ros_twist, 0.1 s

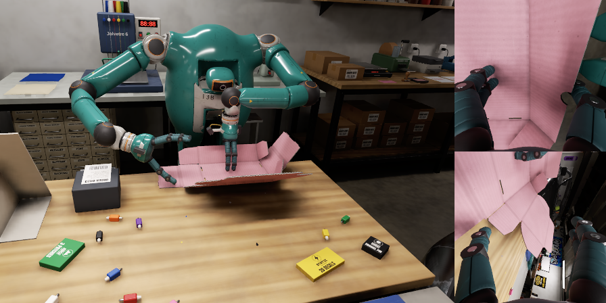R 480 -206 101, 32 90 -28, -4 30 95, 126, tips 0 -75 145, 12 74 146, -12 74 147. L 339 -7 20, -2 0 -100, -100 9 2, 110, tips 0 64 146, 12 -65 146, -12 -62 147. Base. Camera 1390 -321 564, -87 26 -43, 26 96 5

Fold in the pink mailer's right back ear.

right_twist: {linear: {x: 0.130, y: 0.014, z: -0.027}, angular: {x: -0.07, y: -0.20, z: -0.54}}
right_gripper: {position: 0.126}
right_thumb: {thumb_x: 0.000, thumb_y: 0.000, thumb_z: 0.000}
right_index: {index_x: 0.000, index_y: 0.000, index_z: 0.000}
right_middle: {middle_x: 0.000, middle_y: 0.000, middle_z: 0.000}
left_twist: {linear: {x: 0.000, y: 0.000, z: 0.000}, angular: {x: 0.00, y: 0.00, z: 0.00}}
left_gripper: {position: 0.112}
left_thumb: {thumb_x: 0.000, thumb_y: 0.000, thumb_z: 0.000}
left_index: {index_x: 0.000, index_y: 0.000, index_z: 0.000}
left_middle: {middle_x: 0.000, middle_y: 0.000, middle_z: 0.000}
cmd_vel: {linear: {x: 0.000, y: 0.000}, angular: {z: 0.00}}
